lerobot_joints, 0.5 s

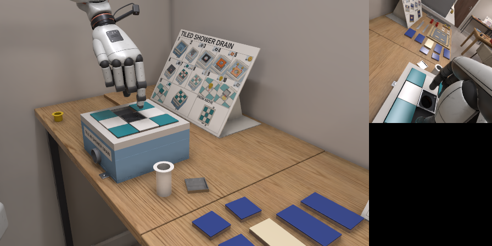R joints 30 19 91 -68 108 96, 444 -376 165, 5 -9 -99, -88 -47 0, 48, tips 21 19 177, 21 114 178, 9 62 106, -14 57 94, -31 56 84. Torso joints 458. Base. Camera -471 -483 492, 91 -4 -41, -3 -100 1
{"j1.pos": 29.5, "j2.pos": 18.5, "j3.pos": 90.6, "j4.pos": -67.9, "j5.pos": 107.7, "j6.pos": 96.3, "grip.pos": 35, "thumb_x.pos": 21.0, "thumb_y.pos": 19.2, "thumb_z.pos": 176.9, "index_x.pos": 21.4, "index_y.pos": 114.3, "index_z.pos": 178.2, "middle_x.pos": 9.1, "middle_y.pos": 61.8, "middle_z.pos": 105.5, "ring_x.pos": -13.8, "ring_y.pos": 56.9, "ring_z.pos": 93.8, "little_x.pos": -30.7, "little_y.pos": 55.9, "little_z.pos": 84.0, "t1.pos": 457.6, "forward.pos": 0.0, "left.pos": 0.0, "turn_left.pos": 0.0}

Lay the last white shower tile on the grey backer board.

{"j1.pos": 20.3, "j2.pos": 33.7, "j3.pos": 71.0, "j4.pos": -71.7, "j5.pos": 126.3, "j6.pos": 98.3, "grip.pos": 35, "thumb_x.pos": 21.1, "thumb_y.pos": 18.9, "thumb_z.pos": 176.9, "index_x.pos": 21.4, "index_y.pos": 114.0, "index_z.pos": 178.2, "middle_x.pos": 9.1, "middle_y.pos": 61.8, "middle_z.pos": 105.6, "ring_x.pos": -13.9, "ring_y.pos": 57.3, "ring_z.pos": 93.3, "little_x.pos": -30.5, "little_y.pos": 55.9, "little_z.pos": 84.1, "t1.pos": 457.7, "forward.pos": -0.1, "left.pos": 0.0, "turn_left.pos": 0.0}
